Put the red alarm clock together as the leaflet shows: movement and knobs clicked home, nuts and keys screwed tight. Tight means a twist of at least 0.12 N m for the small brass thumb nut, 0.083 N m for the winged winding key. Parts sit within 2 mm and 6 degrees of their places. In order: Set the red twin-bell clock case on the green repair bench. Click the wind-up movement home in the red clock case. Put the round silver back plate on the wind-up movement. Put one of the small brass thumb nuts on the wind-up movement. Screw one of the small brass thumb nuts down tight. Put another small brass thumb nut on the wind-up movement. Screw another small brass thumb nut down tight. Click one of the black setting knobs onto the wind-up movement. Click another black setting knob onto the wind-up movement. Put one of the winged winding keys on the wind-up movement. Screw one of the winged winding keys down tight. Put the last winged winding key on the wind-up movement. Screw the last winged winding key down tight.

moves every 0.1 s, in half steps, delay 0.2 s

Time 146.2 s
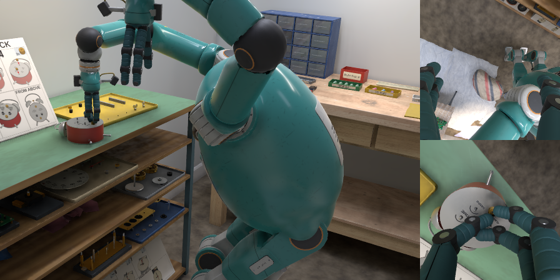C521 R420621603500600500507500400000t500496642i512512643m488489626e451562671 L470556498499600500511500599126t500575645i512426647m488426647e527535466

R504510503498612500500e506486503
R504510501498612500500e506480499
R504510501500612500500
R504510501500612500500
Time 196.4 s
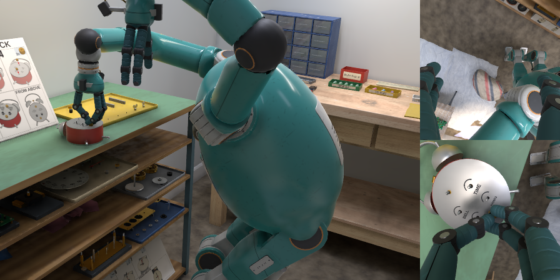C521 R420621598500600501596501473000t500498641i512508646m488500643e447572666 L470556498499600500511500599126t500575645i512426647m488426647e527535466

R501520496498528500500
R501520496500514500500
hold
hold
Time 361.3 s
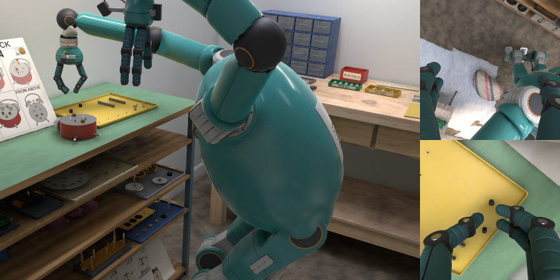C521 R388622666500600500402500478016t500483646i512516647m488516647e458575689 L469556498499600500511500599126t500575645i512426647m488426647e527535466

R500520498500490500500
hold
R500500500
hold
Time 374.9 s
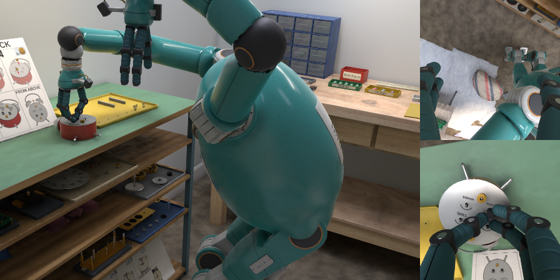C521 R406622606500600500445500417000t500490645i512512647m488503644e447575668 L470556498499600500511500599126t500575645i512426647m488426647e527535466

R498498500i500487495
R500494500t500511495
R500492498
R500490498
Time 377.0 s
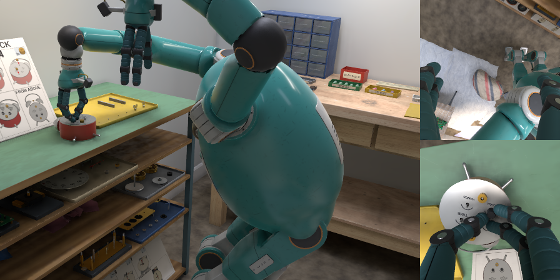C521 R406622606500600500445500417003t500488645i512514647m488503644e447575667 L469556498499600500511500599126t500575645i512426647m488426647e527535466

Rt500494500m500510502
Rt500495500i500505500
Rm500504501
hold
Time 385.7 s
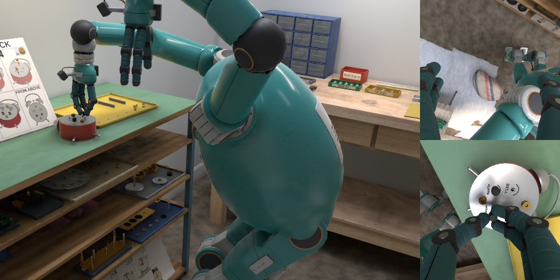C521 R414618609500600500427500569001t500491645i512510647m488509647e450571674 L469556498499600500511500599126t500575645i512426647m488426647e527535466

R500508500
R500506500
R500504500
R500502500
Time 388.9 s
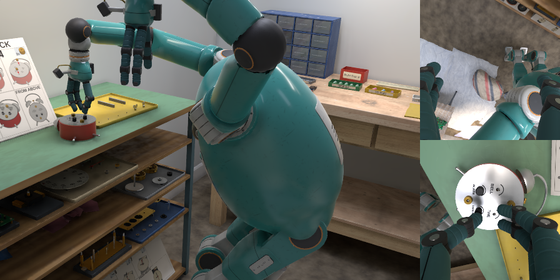C521 R410618613501600501427500569020t500481645i512518646m488518646e450571675 L469556498499600500511500599126t500575645i512426647m488426647e527535466

R500516500
R500520500
R500524502500500500500
R498528502t500498502
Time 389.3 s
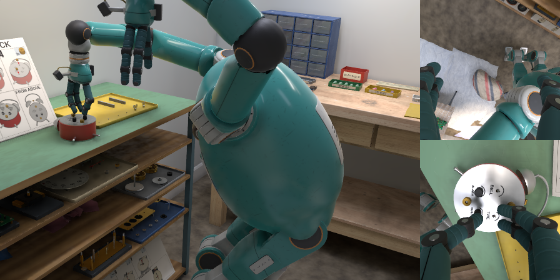C521 R410619613500600500427500568018t500483644i512518646m488518646e450572675 L470556498499600500511500599126t500575645i512426647m488426647e527535466

hold
Rt500496503
hold
hold
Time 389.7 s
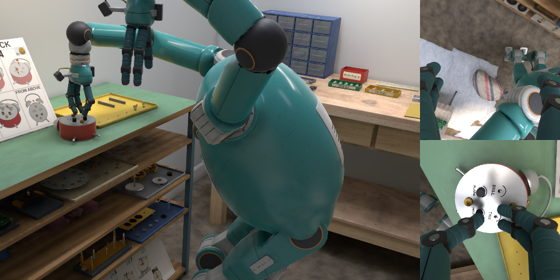C521 R411619613501600499427501568017t500484644i512518646m488518646e450572675 L470556498499600500511500599126t500575645i512426647m488426647e527535466

R496512503t500494504
R496502503
R498494502
R504490499t500496502
R519490490
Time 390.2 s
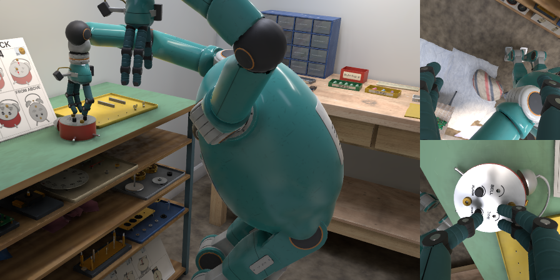C521 R410618614501600500427501568021t500480647i512518646m488518646e450572675 L469556498499600500511500599126t500575645i512426647m488426647e527535466

R532498484t500502498e503492504
R524510489t500503498e502496502
R506520497
R500524500
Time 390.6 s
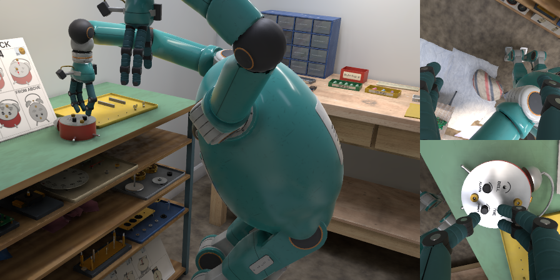C521 R415617611500600500427500568022t500479647i512518646m488518646e451571675 L470556498499600500511500599126t500575645i512426647m488426647e527535466

R500518500
hold
R500502500
hold
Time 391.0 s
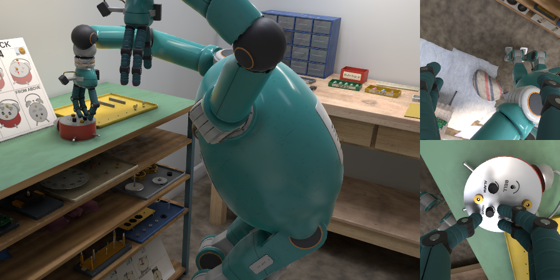C521 R415622611501600500427500568020t500481646i512518646m488518646e450573676 L469556498499600500511500599126t500575645i512426647m488426647e527535466

hold
Rt500506500i500496500m500495500
hold
Rt500506500i500496500
Rt500506500i500495500m500495500
Rt500506500i500495500m500495500
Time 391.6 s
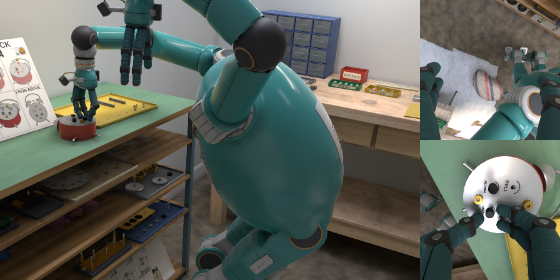C521 R415622611501600500427500568011t500486646i512514646m488514646e450573676 L469556498499600500511500599126t500575645i512426647m488426647e527535466

Rt500501499
Rt500500499i500499500m500495500
Ri500500499m500495500
Rm500495500
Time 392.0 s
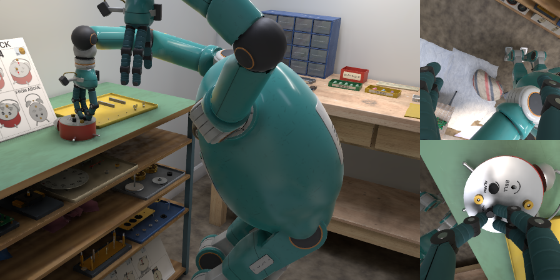C521 R415622611501600500427500568005t500488646i512512647m488510646e450573676 L470556498499600500511500599126t500575645i512426647m488426647e527535466

Rt500504498i500497499m500499499
Rt500509497i500493498m500497498
Rt500508497
R500498500t500506498i500495498m500499499
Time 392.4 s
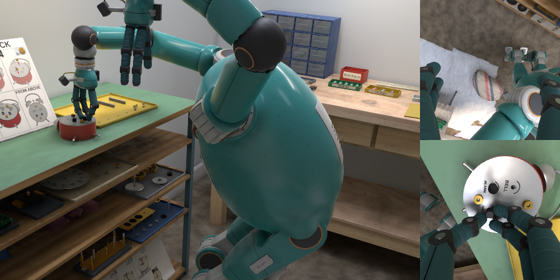C521 R415622611501600500427500568003t500489645i512511646m488505646e450573676 L469556498499600500511500599126t500575645i512426647m488426647e527535466

R500496500i500494498
R500492500
R500490500i500493498
R500490500t500506498m500499500
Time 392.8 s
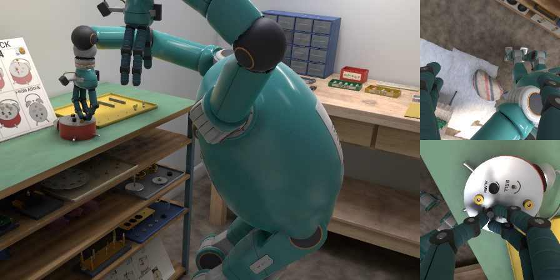C521 R415621611501600500427500568001t500490645i512512647m488504645e450572676 L469556498499600500511500599126t500575645i512426647m488426647e527535466

Rt500507497i500491496m500498499
Rt500508497i500490496m500497499
R500498500t500508496i500488495
Rt500509496i500487495m500497499
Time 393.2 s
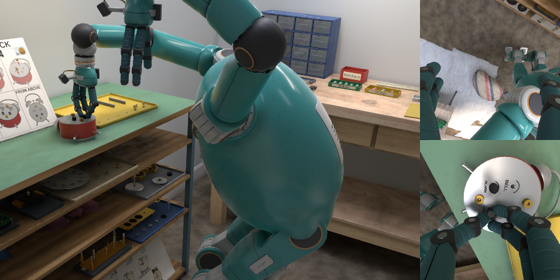C521 R415620611500600500427500568000t500491645i512512647m488503644e450572676 L469556498499600500511500599126t500575645i512426647m488426647e527535466

R500500500t500510495m500497498
R500504500i500486494m500496498
R500506500
R500506500
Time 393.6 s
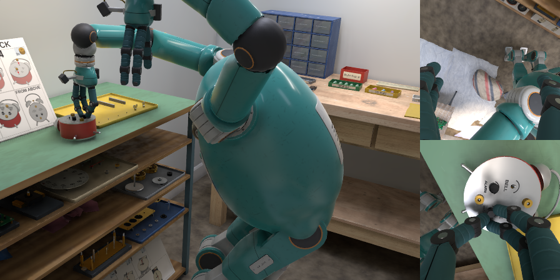C521 R415620611501600500427500568000t500491645i512512647m488501644e450572676 L469556498499600500511500599126t500575645i512426647m488426647e527535466

R500504500
R500502500
hold
hold
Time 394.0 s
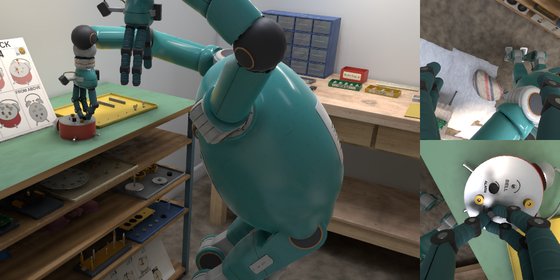C521 R415621611501600500427500568000t500491645i512512647m488500643e450573676 L469556498499600500511500599126t500575645i512426647m488426647e527535466

R500502500t500505498i500493498m500499500
Rt500501500i500499500m500499500
Rt500498500i500502500m500502500
Rt500497500i500503500m500503500
Rt500496500i500504500m500505500
Rt500494500i500505500m500510501
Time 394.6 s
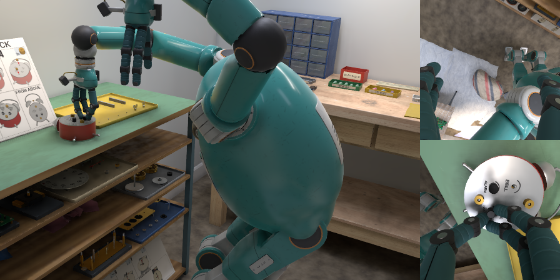C521 R415622611500600500427500568002t500489645i512514647m488502643e450573676 L469556498499600500511500599126t500575645i512426647m488426647e527535466

Ri500503499m500511502
Ri500501499m500510502
Rm500507502
hold
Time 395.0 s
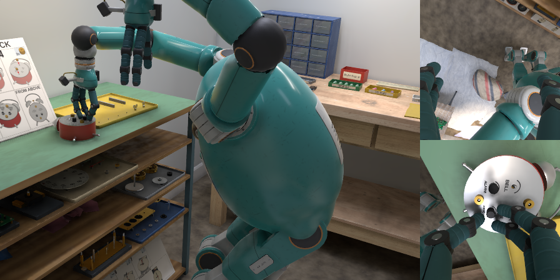C521 R415622611501600500427500568014t500483645i512517646m488512645e450573676 L469556498499600500511500599126t500575645i512426647m488426647e527535466

hold
hold
R501476504500492500500i500499500
R506458513500480500500
R517462543500454500500
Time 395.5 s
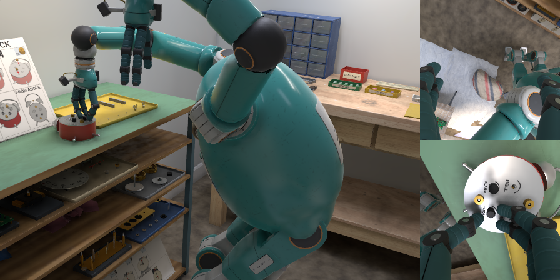C521 R415621611501600500427500568016t500483645i512517646m488516646e451572676 L469556498499600500511500599126t500575645i512426647m488426647e527535466

R527478572500426500500
R531490585502410500500e543498570
R530498579502406500500
R527502572502404498500
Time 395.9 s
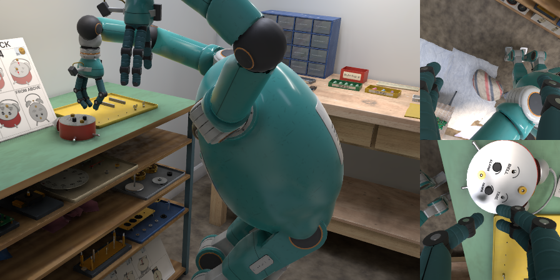C521 R419614622500600500406500533016t500483645i512516646m488516646e457570687 L469556498499600500511500599126t500575645i512426647m488426647e527535466

R525500568500404498500
R525500568500404498500
R525500568502404498500e550500549
R526500566502402500500
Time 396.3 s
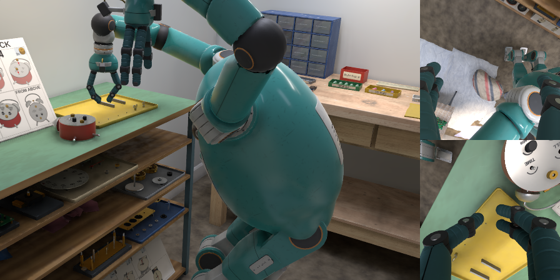C521 R426614639500600500411500455016t500483645i512516646m488516646e467572699 L469556498499600500511500599126t500575645i512426647m488426647e527535466

R524500564502402500500
R524502564502404498500
R524500564502404498500
R526500566500402498500
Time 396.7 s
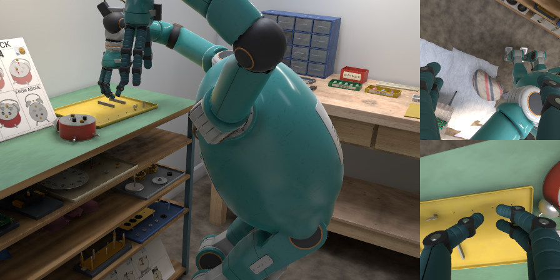C521 R431614654499600500462500407016t500483645i512516646m488516646e479573709 L469556498499600500511500599126t500575645i512426647m488426647e527535466

R525500568500402498500e564490533
R527502570502404498500e569482529
R527508570502406500500
R522530561502410500500
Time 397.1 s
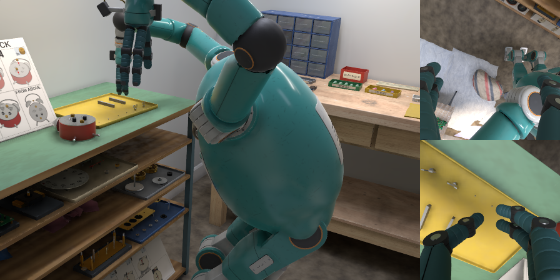C521 R436614666500600500524500403016t500483645i512516646m488516646e492571716 L469556498499600500511500599126t500575645i512426647m488426647e527535466

R516548546502416498500
R509550525500436498500
R503540508500460500500
R500522500500480500500
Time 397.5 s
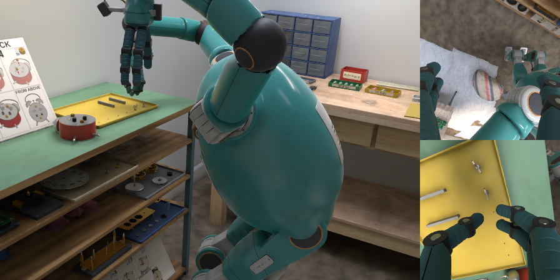C521 R440621678500600500577500436016t500483645i512516646m488516646e503570719 L470556498499600500511500599126t500575645i512426647m488426647e527535466

hold
hold
R500500500
R502502502
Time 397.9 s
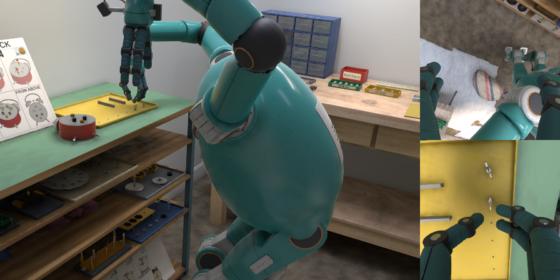C521 R441625678500600500585500447016t500483645i512516646m488516646e503571719 L469556498499600500511500599126t500575645i512426647m488426647e527535466

R507508509
R512514516502502500500
R511518511
R503520504
R500520500
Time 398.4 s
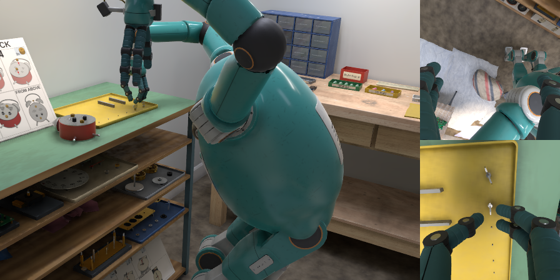C521 R442628681500600501584500446016t500483645i512516646m488516646e506570720 L469556498499600500511500599126t500575645i512426647m488426647e527535466

R500520500
R500516500
R500512500
hold
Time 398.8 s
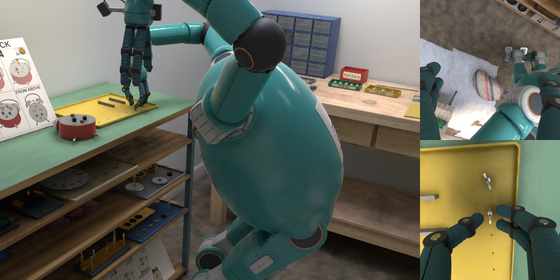C521 R442632681500600501584500446016t500483645i512516646m488516646e506571720 L469556498499600500511500599126t500575645i512426647m488426647e527535466

R500502500
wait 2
Rt500504500i500496500m500496500
hold
Rt500504500i500496500
